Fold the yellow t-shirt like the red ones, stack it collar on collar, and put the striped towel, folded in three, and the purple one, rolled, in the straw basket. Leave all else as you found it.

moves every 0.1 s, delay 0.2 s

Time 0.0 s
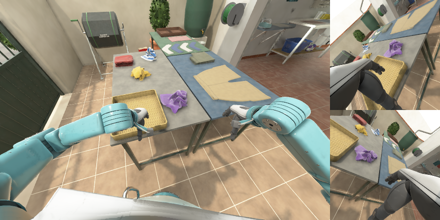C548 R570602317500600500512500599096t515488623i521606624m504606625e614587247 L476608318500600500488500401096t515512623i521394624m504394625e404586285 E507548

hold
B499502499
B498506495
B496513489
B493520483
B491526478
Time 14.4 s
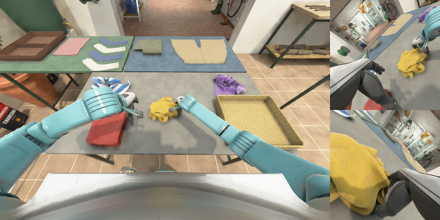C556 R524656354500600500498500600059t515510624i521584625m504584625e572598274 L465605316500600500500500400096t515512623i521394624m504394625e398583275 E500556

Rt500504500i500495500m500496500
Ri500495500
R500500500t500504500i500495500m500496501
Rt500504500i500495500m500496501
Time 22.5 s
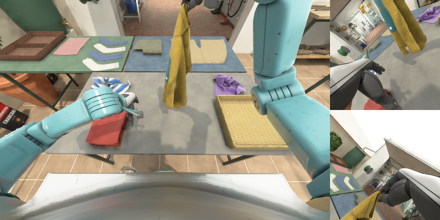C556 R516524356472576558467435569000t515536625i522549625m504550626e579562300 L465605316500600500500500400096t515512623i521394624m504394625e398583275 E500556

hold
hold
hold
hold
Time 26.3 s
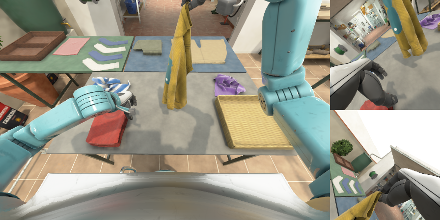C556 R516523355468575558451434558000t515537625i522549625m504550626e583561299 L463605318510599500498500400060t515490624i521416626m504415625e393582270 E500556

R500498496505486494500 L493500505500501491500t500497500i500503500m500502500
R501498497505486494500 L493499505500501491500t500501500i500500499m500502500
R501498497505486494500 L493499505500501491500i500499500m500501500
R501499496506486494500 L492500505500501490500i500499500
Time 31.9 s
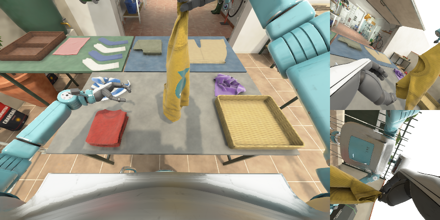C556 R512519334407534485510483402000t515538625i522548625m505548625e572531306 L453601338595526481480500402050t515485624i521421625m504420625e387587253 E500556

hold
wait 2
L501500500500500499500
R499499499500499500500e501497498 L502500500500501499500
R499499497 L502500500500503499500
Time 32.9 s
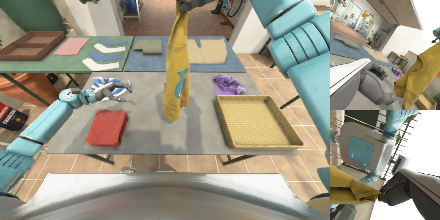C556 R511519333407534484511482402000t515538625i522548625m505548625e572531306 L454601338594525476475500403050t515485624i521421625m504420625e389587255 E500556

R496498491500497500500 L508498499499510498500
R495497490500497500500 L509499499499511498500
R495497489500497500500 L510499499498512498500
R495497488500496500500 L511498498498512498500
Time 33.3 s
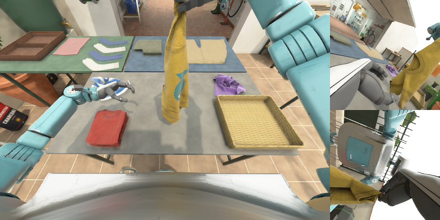C556 R509518329408534480515482403000t515538625i522548625m505548625e573532306 L457601337590522464463499407050t515485624i521421625m504420625e392588261 E500556

R495497489500496500500 L511498499499512498500
R495498489500496501500 L510499499499512498500
R495498489500497501500 L511499499498512498500
R495497489500497500500 L511498498498512498500
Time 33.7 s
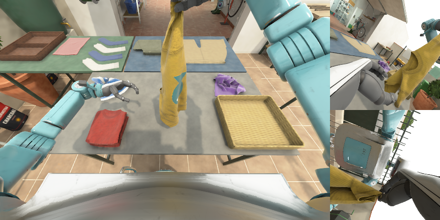C556 R507517324409534475520483404000t515538625i522548625m505548625e573533306 L461600336583518448447499415050t515485624i521421625m504420625e398587269 E500556

R495497488500496500500 L511498498499512498500
R495497488500496500500 L511498498499512498500
R495498489500497500500 L511498499498512498500
R495497490500497500500 L511499499499511498500
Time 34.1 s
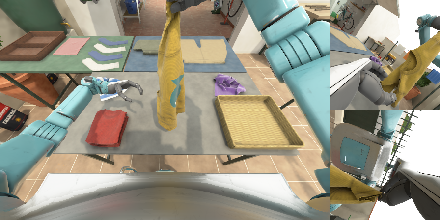C556 R505516319410534471525483405000t515538625i522548625m505548625e572534306 L465599334573514433433499426050t515485624i521421625m504420625e405586278 E500556

R496498490500497500500 L510499498499510498500
R496498491500497500500 L508499498499509499500
R496498493500497500500 L507499499499508499500
R497498494 L506499499499507499500
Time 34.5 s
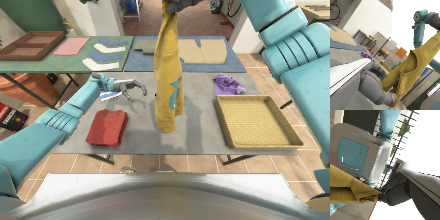C556 R503515314412534467529483406000t515538625i522548625m505548625e572535306 L470598333561510421421500439050t515485624i521421625m504420625e415581288 E500556

R498499495500498500500 L505499499499505499500
R499500497 L503499500500503500500
R499500498 L502500500500502500500
R499499499
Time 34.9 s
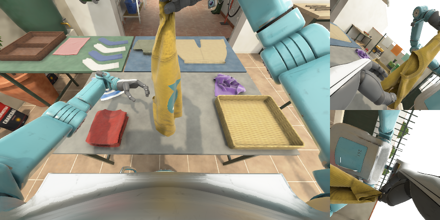C556 R502514312413534464532483407000t515538625i522548625m505548625e571536306 L471598333555509417417500445050t515485624i521421625m504420625e420579291 E500556

hold
R500500500
hold
hold
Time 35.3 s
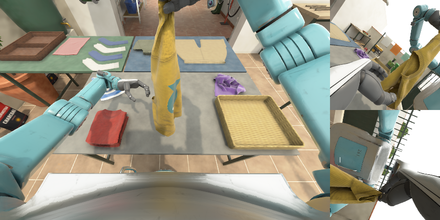C556 R502514311413534464532483407000t515538625i522548625m505548625e571536306 L472598333554509416416500446050t515485624i521421625m504420625e422578292 E500556

hold
hold
hold
hold
hold
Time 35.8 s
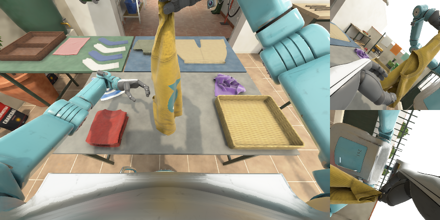C556 R502514311413534464532483407000t515538625i522548625m505548625e571536306 L472598333554509416416500446050t515485624i521421625m504420625e422578292 E500556

hold
hold
hold
L502500499t500495500i500505500m500505500
L505500497500501500500
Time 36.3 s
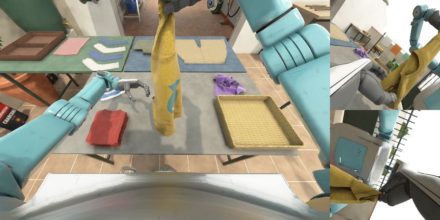C556 R502514311413534464532483407000t515538625i522548625m505548625e571536306 L472598333554509416416500446050t515485624i521421625m504420625e422578292 E500556

L508499495t500495500i500505500m500505500
L512499494500501500500t500496500i500504500m500504500
L515498492t500492499i500506499m500503499
L517498491500501500500t500499500i500502500m500502500
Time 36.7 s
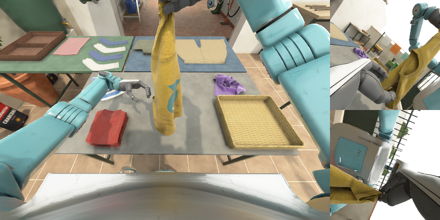C556 R502514311413534464532483407000t515538625i522548625m505548625e571536306 L474598331553509416415500447040t515481624i521426625m504425625e421579291 E500556

L517498490500501500500t500496499i500504499m500502499
L517499489500501500500t500502500i500498500m500501500e497506493
L514499487500501500500e494507492
L509498485
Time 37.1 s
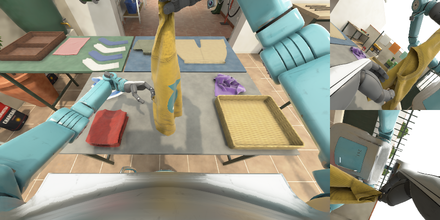C556 R502514311413534464532483407000t515538625i522548625m505548625e571536306 L481597327552509415415500448032t515476624i521430625m504428625e421583288 E500556

L505499483
L503498481
L502499480
L501499480
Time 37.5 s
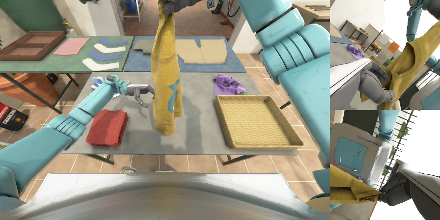C556 R502514311413534464532483407000t515538625i522548625m505548625e571536306 L485596320551509415414500449035t515478624i521428625m504428625e417587283 E500556

L500499482
L500499484
L501499489
L501500493
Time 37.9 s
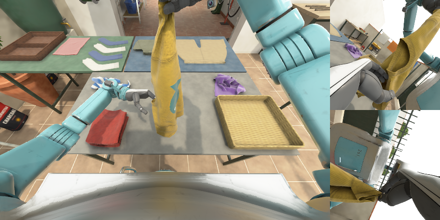C556 R502514311413534464532483407000t515538625i522548625m505548625e571536306 L485596312551509415414500449035t515478624i521428625m504429625e412591277 E500556

hold
hold
hold
hold
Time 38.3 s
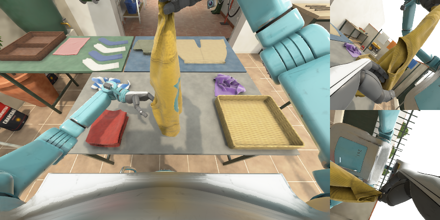C556 R502514311413534464532483407000t515538625i522548625m505548625e571536306 L486596310551509415414500449035t515478624i521428625m504429625e410592274 E500556

hold
hold
hold
hold
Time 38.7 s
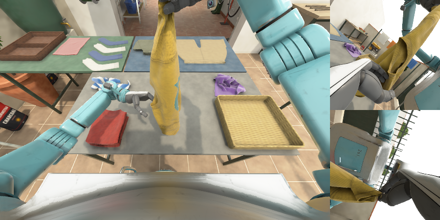C556 R502514311413534464532483407000t515538625i522548625m505548625e571536306 L486596310551509415414500449035t515478624i521428625m504429625e410592274 E500556

hold
hold
hold
hold
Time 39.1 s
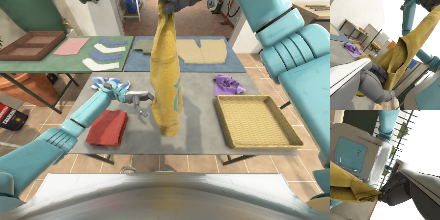C556 R502514311413534464532483407000t515538625i522548625m505548625e571536306 L486596310551509415414500449035t515478624i521428625m504429625e410592274 E500556

hold
L502499497
L504499495
L507499492
L508498490
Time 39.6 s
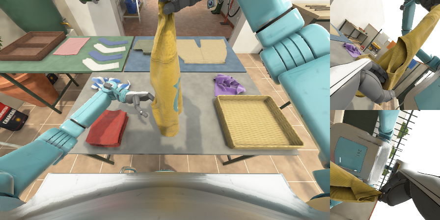C556 R502514311413534464532483407000t515538625i522548625m505548625e571536306 L486596309551509415414500449035t515478624i521428625m504429625e410592274 E500556

L508498491
L506499494
L503499496
hold
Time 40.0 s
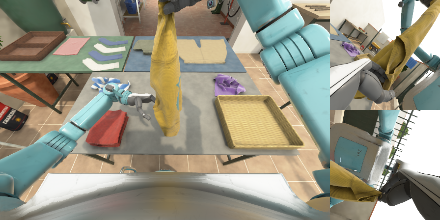C556 R502514311413534464532483407000t515538625i522548625m505548625e571536306 L489595306551509415414500449035t515478624i521428625m504429625e410593272 E500556

L500500500
hold
hold
hold
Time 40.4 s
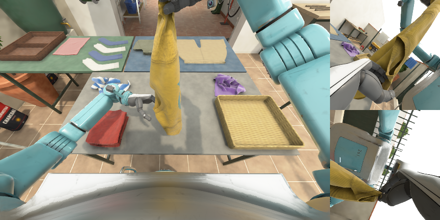C556 R502514311413534464532483407000t515538625i522548625m505548625e571536306 L490595305551509415414500449035t515478624i521428625m504429625e410594271 E500556

hold
hold
hold
hold
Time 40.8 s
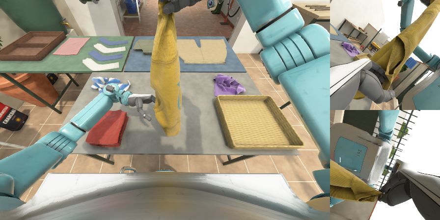C556 R502514311413534464532483407000t515538625i522548625m505548625e571536306 L490595305551509415414500449035t515478624i521428625m504429625e410594271 E500556

hold
L501498500
L501496499
L502493498
L502490497
L502489497
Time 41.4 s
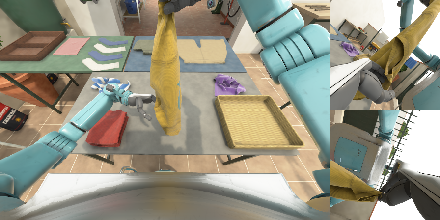C556 R502514311413534464532483407000t515538625i522548625m505548625e571536306 L490594305551509415414500449035t515478624i521428625m504429625e410594272 E500556

L502490498
L502492499
L501494499
hold
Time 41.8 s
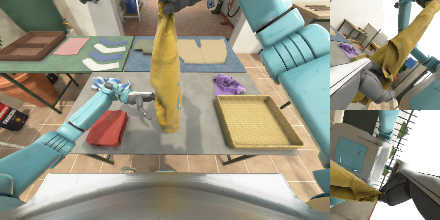C556 R502514311413534464532483407000t515538625i522548625m505548625e571536306 L491589304551509415414500449035t515478624i521428625m504429625e409593272 E500556

L500499500
hold
hold
hold
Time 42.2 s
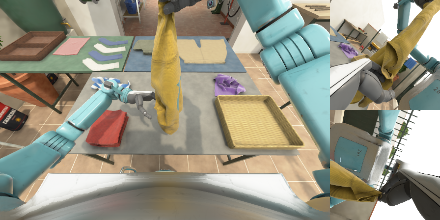C556 R502514311413534464532483407000t515538625i522548625m505548625e571536306 L491588304551509415414500449035t515478624i521428625m504429625e409593272 E500556

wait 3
L500499500499501502500
L500498500497501505500e496493506
L500498501496502509500
L501498501495502511500
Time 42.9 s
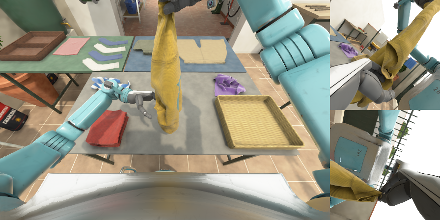C556 R502514311413534464532483407000t515538625i522548625m505548625e571536306 L491588303551509414414499449035t515478624i521428625m504429625e409593272 E500556

L501497501494503513500
L501497501494503513500
L501497501494502513500
L500497501494502513500
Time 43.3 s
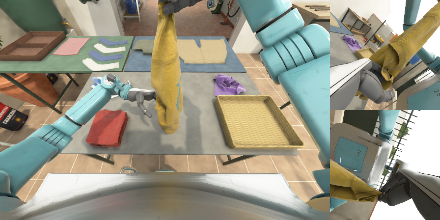C556 R502514311413534464532483407000t515538625i522548625m505548625e571536306 L492587304546510412414482453035t515478624i521428625m504429625e407588276 E500556

L500497501493503513500
L501497501493503513500
L501497501494503513500
L501497501495502512500
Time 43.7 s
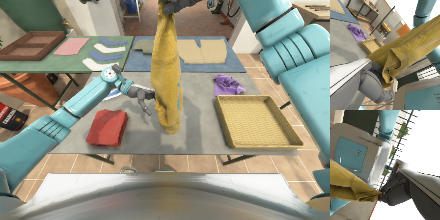C556 R502514311413534464532483407000t515538625i522548625m505548625e571536306 L491586304541510409418461459035t515478624i521428625m504429625e407583281 E500556

L501497501496502510500
L501498500497501507500
L500499500498501504500
hold
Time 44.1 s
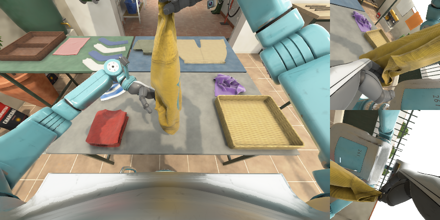C556 R502514311413534464532483407000t515538625i522548625m505548625e571536306 L492585304536509407425445465035t515478624i521428625m504429625e409579286 E500556

hold
hold
hold
hold
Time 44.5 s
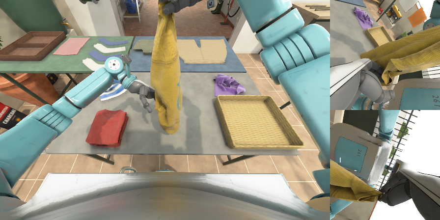C556 R502514311413534464532483407000t515538625i522548625m505548625e571536306 L492584304535509407426441467035t515478624i521428625m504429625e409578287 E500556

hold
Lt500496500i500504500m500504500
hold
Lm500504500
Lt500497500i500504500m500504500
Lt500497500m500504500
Li500503500m500504500
Lt500497500i500504500m500504500
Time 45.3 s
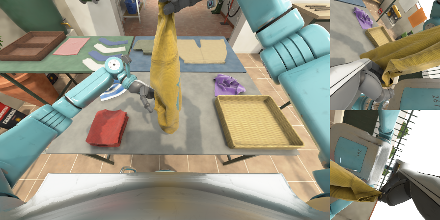C556 R502514311413534464532483407000t515538625i522548625m505548625e571536306 L492584304535509407426441467026t515474624i521432625m504433625e409578287 E500556

Lt500497500m500504500
Li500504500m500504500
Lt500497500i500504500m500504500
Lt499497500i500504500m500504500
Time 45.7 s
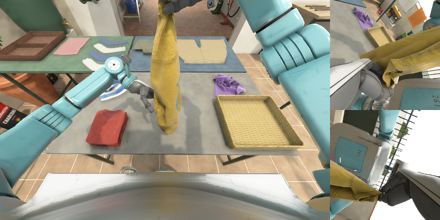C556 R502514311413534464532483407000t515538625i522548625m505548625e571536306 L492584304535509407426441467019t516471624i521437625m504438625e409578287 E500556

Lt499497500i500504500m500504500
Lt500497500i500504500m500504500
Lt500497500i500504500m500504500
Lt500497500i500504500m500504500
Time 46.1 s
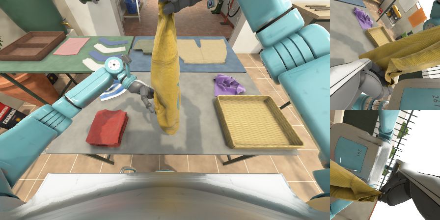C556 R502514311413534464532483407000t515538625i522548625m505548625e571536306 L492584304535509407426441467011t515468624i521441625m504443625e409578287 E500556

Lt500497500i500504500m500504500
Lt500496500i500505500m500504500
Li500505500m500505500
Lt500496500i500505499m500505500
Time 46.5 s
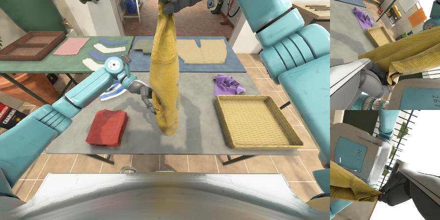C556 R502514311413534464532483407000t515538625i522548625m505548625e571536306 L492584304535509407426441467003t515464624i521446625m504447625e409578287 E500556

Lt500496500i500506499
Lt500495500
Lt500494500
Li500502500
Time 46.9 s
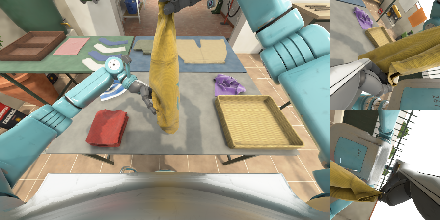C556 R502514311413534464532483407000t515538625i522548625m505548625e571536306 L492584304535509407426441467000t515463625i521449626m504453625e409578287 E500556

Lt502484495i498511496m500505498
Lt504470486i497521490m501510494
Lt506459477i496529485m501513492
hold
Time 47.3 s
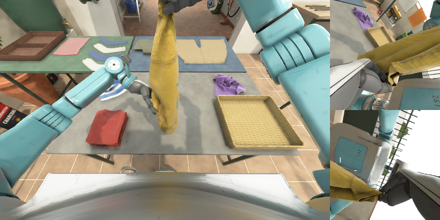C556 R502514311413534464532483407000t515538625i522548625m505548625e571536306 L492584304535509407426441467000t515461626i522448626m504453625e409578287 E500556

hold
Lt506464479
hold
hold
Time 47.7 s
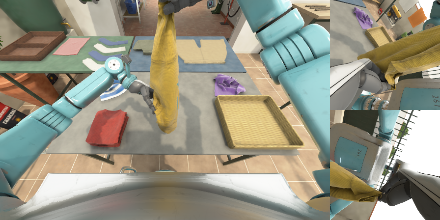C556 R502514311413534464532483407000t515538625i522548625m505548625e571536306 L492584304535509407426441467000t514457624i522451625m504457623e409578287 E500556

hold
hold
hold
hold
